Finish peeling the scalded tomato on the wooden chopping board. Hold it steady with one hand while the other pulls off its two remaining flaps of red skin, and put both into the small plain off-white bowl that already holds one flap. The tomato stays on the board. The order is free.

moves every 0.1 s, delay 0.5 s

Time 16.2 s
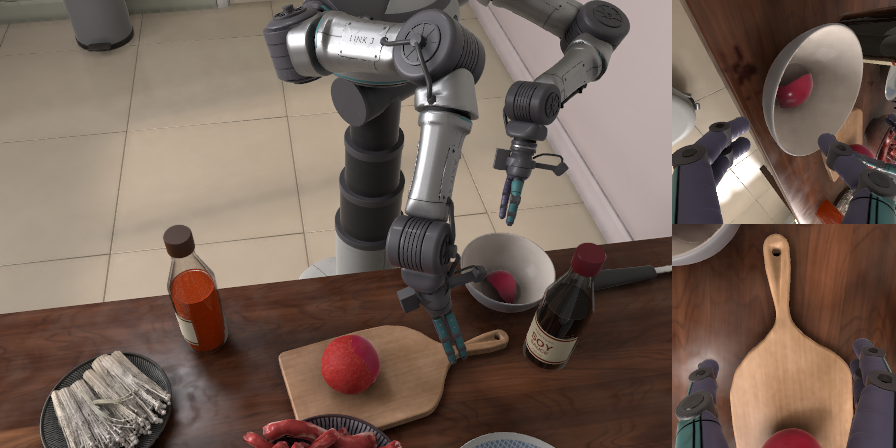C547 R532672368527596501529492405083t500450596i508549597m492549597e529599412 L564671416484579441480439423047t500530596i508471597m492471597e605635485

R462499491500500491500 L478498486491505503500
R462499491500500491500 L479498485490505503500
R463499491500499492500 L479497485490506504500
R467499492500500493500 L478498486490506504500
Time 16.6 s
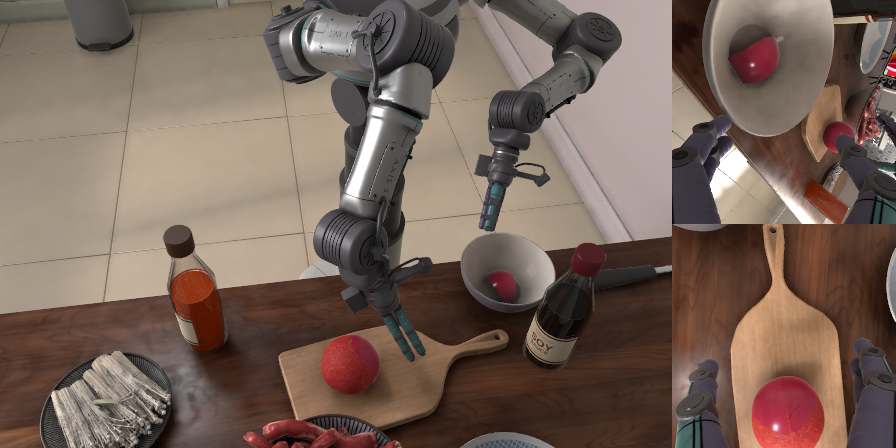C547 R517665364540592501529489405083t500450596i508549597m492549597e518592406 L554669409475569432478427435069t500540596i508460597m492460597e602638481

R475500494500500495500 L479498487490505503500
R484500497500500497500 L482498488492504503500
R491499498500500498500 L486498491494503503500
L491499494495502502500
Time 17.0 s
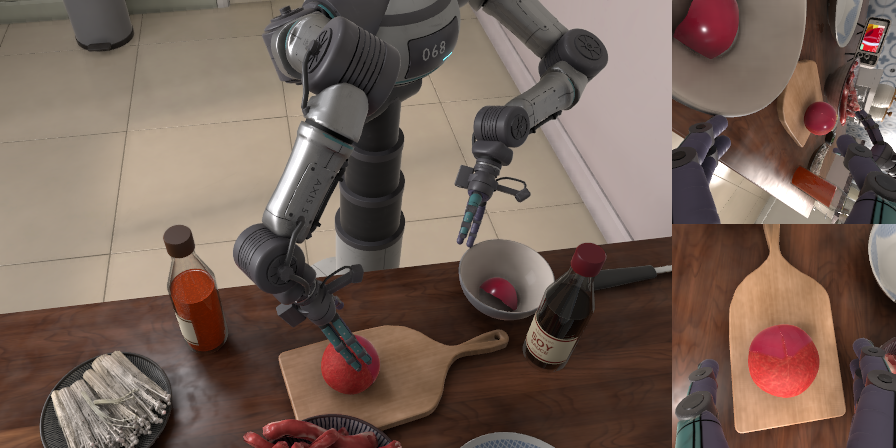C547 R500665360552585501527485405083t500450596i508549596m492549597e503593397 L544668403466557425477418448071t500541596i508459597m492460597e596643477

R500500500 L495499497497502501500
hold
hold
L500500500
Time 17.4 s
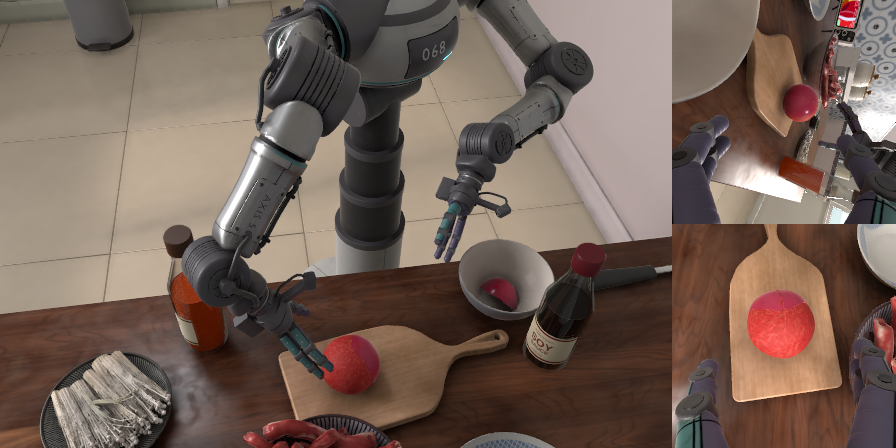C547 R491665358558581502527483405083t500450596i508549596m492549597e492596394 L536667397458545421478411461070t500541596i508459597m492460597e590647473

hold
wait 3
R501500500
hold
hold
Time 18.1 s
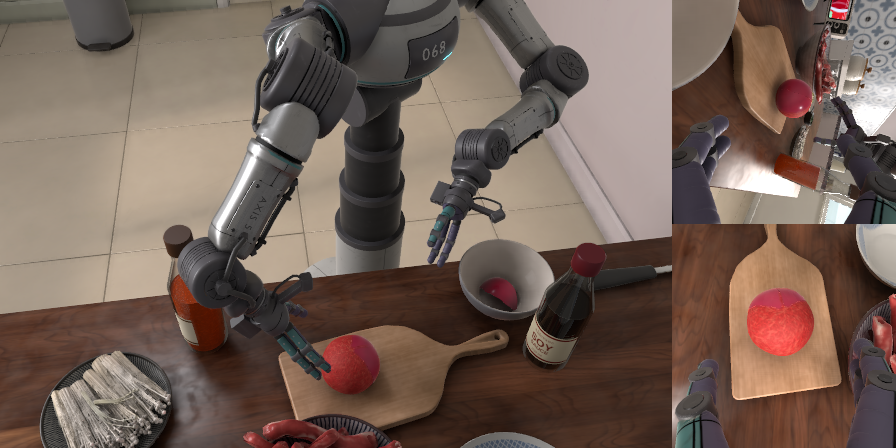C547 R490665357559581502527483405083t500450596i508549596m492549597e491597393 L534667396455541421478409465070t500541596i508459597m492460597e589648472

hold
R503504500500499500500
R506510501
R511517501500498500500
R515522501500498500500
R516523502
R516522502e504512497
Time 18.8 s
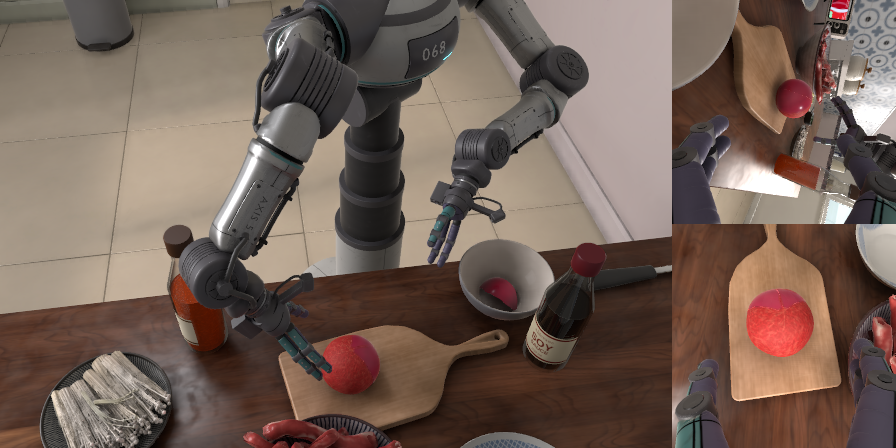C547 R491665357559581502527483405083t500450596i508549597m492549597e491597393 L534667396455541421478409465070t500541596i508459597m492460597e589648472

R513518501
R510514500
R507509500
R503504501
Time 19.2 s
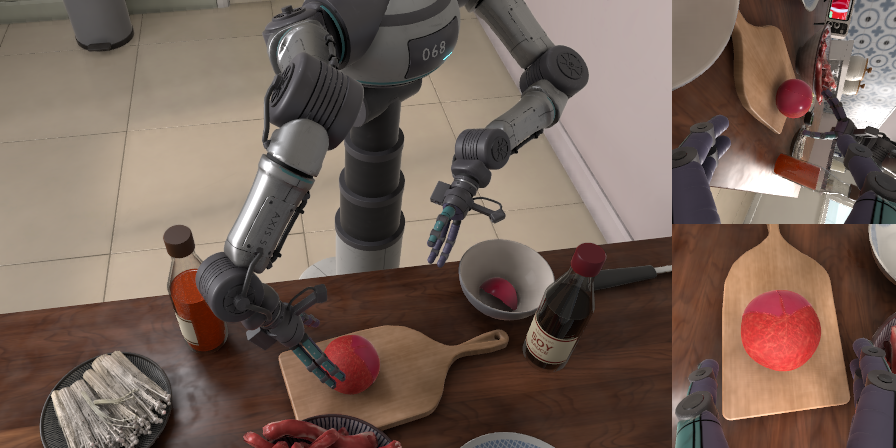C547 R495672358558581503529483406083t500450596i508549596m492549597e493601392 L534667396455541421478409465070t500541596i508459597m492460597e589648472

R501501501
hold
R500500500
Rt500501500i500498501m500499500
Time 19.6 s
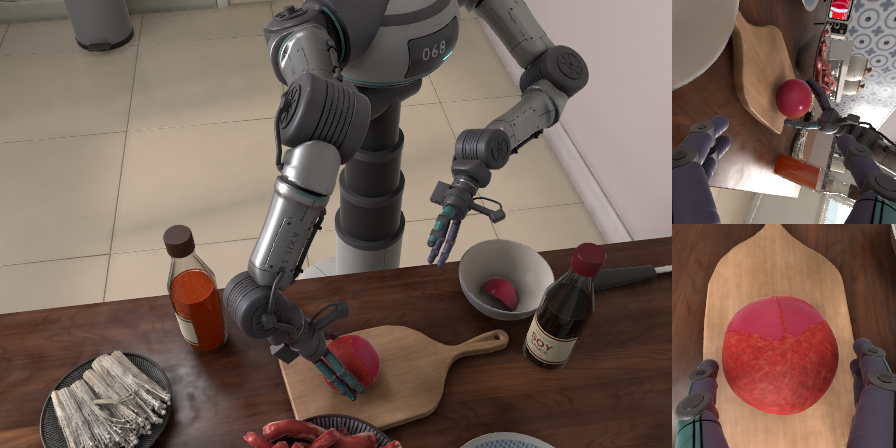C547 R501680358558581503529483406083t500450596i508549596m492549597e495606391 L534667396455541421478409465070t500541596i508459597m492460597e589648472

Rt500505500i500494501m500495500
Rt500508499i500491500m500492499
Rt500510499i500489499m500490499
Rt500504500i500490499m500490499
Rt500501501i500500501m500500501
Rt500507503i500499502m500499502
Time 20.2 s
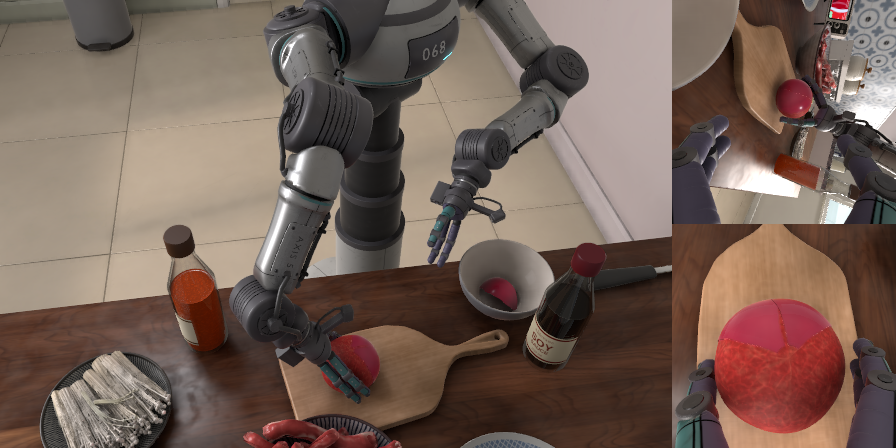C547 R502681358558581503529483406083t500451596i508549597m492549597e496607391 L534667396455541421478409465070t500541596i508459597m492460597e589648472

Rt500509502
Rt500509502i500494501m500494501
Rt500507501i500493501m500493501
Rt500506501i500492501
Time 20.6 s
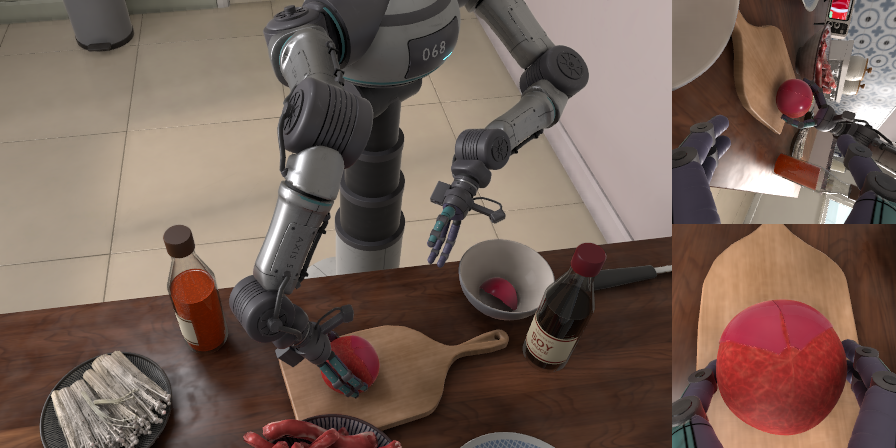C547 R502681358558581503529483406073t500456595i508540596m492540596e496607391 L534667396455541421478409465070t500541596i508459597m492460597e589648472

hold
Ri500494501
hold
R500499501
